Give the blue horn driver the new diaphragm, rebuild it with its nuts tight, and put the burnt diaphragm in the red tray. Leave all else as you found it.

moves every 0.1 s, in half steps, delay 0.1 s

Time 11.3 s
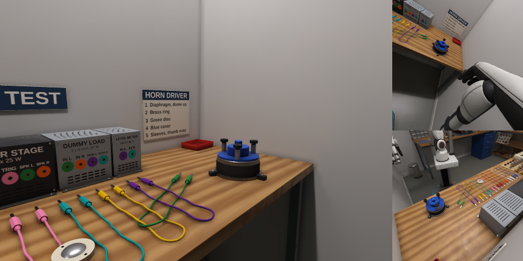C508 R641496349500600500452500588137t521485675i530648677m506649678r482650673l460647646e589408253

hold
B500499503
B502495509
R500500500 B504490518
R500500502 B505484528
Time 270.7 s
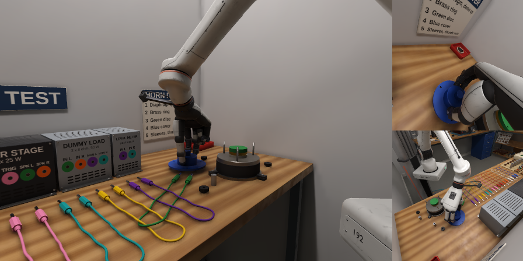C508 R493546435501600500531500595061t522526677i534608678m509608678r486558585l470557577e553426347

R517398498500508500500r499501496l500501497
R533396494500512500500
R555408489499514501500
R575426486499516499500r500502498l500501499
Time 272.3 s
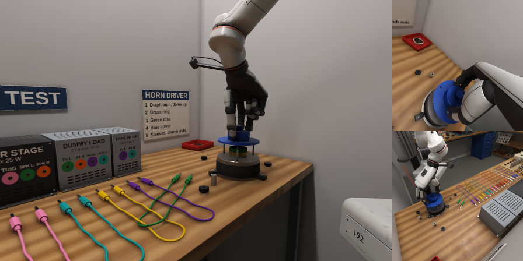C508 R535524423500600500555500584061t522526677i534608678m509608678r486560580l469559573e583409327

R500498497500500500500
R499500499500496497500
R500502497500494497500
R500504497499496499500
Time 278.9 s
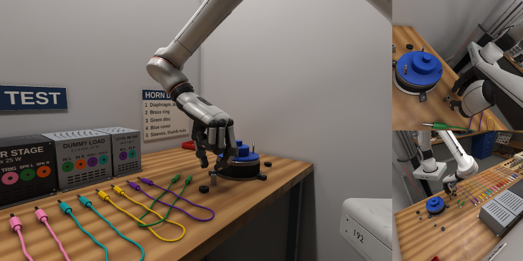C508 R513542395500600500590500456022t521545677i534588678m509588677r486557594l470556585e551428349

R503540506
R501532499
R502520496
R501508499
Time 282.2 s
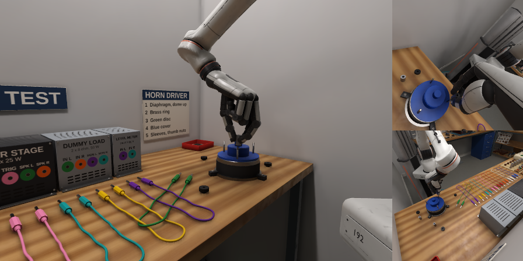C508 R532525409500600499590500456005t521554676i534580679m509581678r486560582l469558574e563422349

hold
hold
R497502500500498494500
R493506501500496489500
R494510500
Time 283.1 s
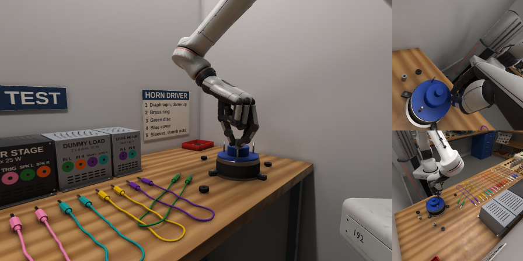C508 R531529410505600500590495457005t521554676i534580679m509581678r486560582l469558574e560424351

R501534499
R501528499
R501518499
R501508499
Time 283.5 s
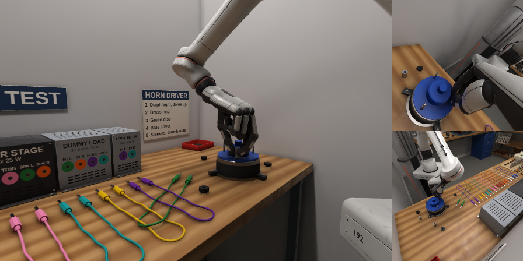C508 R531535410505600500590495457005t521554676i534580679m509581678r486560582l469558574e558426353

R501502499
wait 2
Rt500503499i500498499m500498499
Rt500501500i500499500m500499500
Rt500499500i500501500m500501500
Rt500498500i500502500m500502500
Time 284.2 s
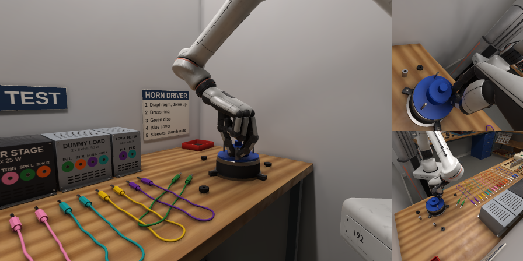C508 R531536410505600500590495457006t521553677i534580679m509581678r486560582l469558574e558426353

Rt500498500i500503500m500503500
Rt500497500i500503500m500503500
Rt500494500i500507500m500506500r500499503l500498503
Ri500505500m500504500l500498505
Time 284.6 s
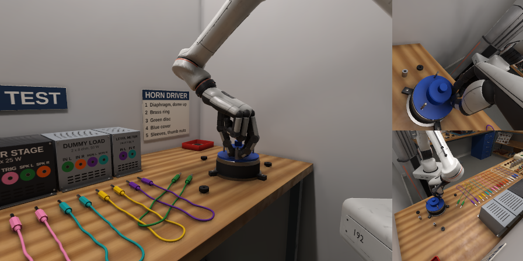C508 R531536410505600500590495457013t521550677i534583679m509584678r486560582l469558574e558426353

Rr500498509
Rr500499507
Rr500499506l501500502
Rr500500503l501500502
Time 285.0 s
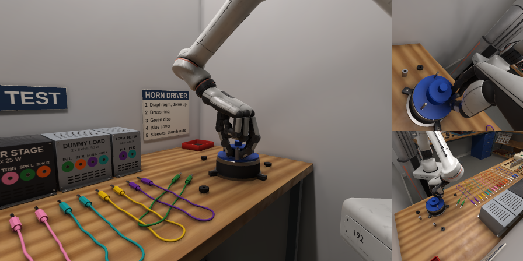C508 R531536410505600500590495457021t521546677i534588679m509588678r486557590l469556579e558426353

Rr500500502l501500502
Rl500500502
R501492499r500500501l500500503
R501478499
R501460499l501500502
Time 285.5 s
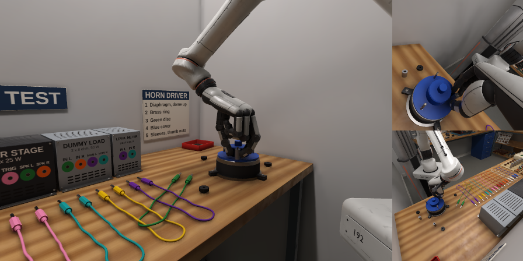C508 R531535410505600500590495457021t521546677i534588679m509588678r486557594l469556583e558426353

R501442499
R504438507500498500500
R508450520500496500500
R519464543500490500500
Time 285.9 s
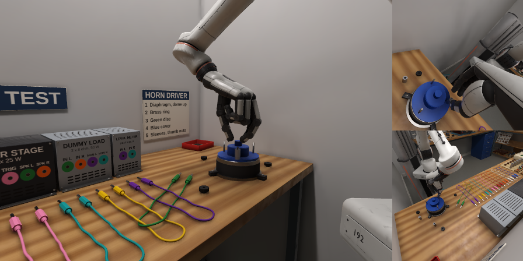C508 R532524411505600500591496458021t521546677i534588679m509588678r486557594l470556584e561423350

R531478570500484500500
R544488588499478501500
R550496590500474503500
R554506589501470504500
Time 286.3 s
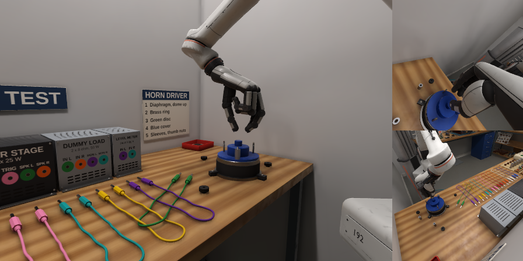C508 R538519424504600499595496469021t521546677i534588679m509588678r486557594l470556584e563424354

R557520586501470504500
R555538575503470503500
R547556558503474503500
R532564536501480501500
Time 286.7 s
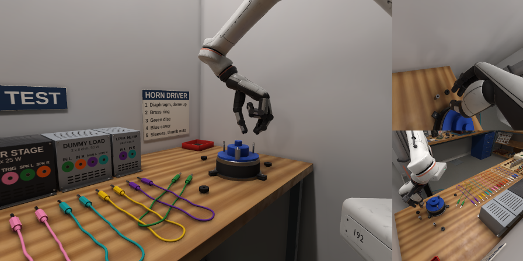C508 R550526444501600499600499493021t521546677i534588679m509588678r486557594l470556584e567426359

R519564520503486500500
R508554506504490502500
R504540499
R500524497503498500500
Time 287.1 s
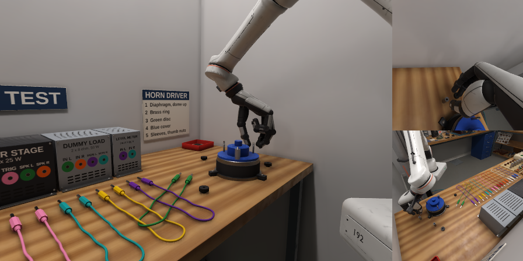C508 R554538449500600499600500502021t521546677i534588679m509588678r486557594l470556584e567428363

hold
hold
hold
hold
R501514507
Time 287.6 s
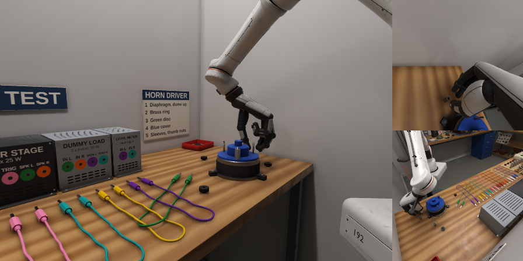C508 R554541449500600500600500503021t521546677i534588679m509588678r486557594l470556584e566429363

R500530514
R501540510
R501538501
R501528499
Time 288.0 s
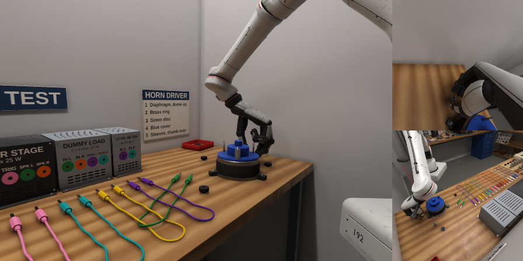C508 R554546451500600500600500503021t521546677i534588679m509588678r486557594l470556584e565432367

R500520497
hold
hold
R501498499
